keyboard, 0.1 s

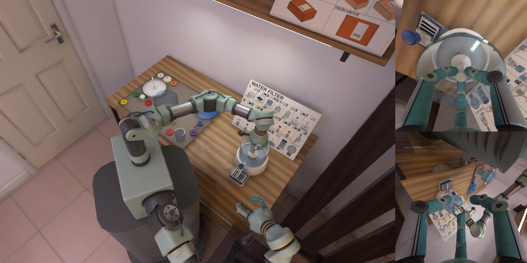R 177 969 346, -28 64 71, -23 -77 60, 40, tips 0 -28 147, 24 14 147, -24 14 147. L 279 1125 709, -1 100 0, -42 -1 91, 16, tips 0 16 146, 14 -8 146, -14 -8 146. Base. Camera 1268, -1 81 59, 100 2 0

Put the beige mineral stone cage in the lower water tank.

L> f1 x15 thumb 0 10 6 index 13 -9 10 middle -12 -8 9
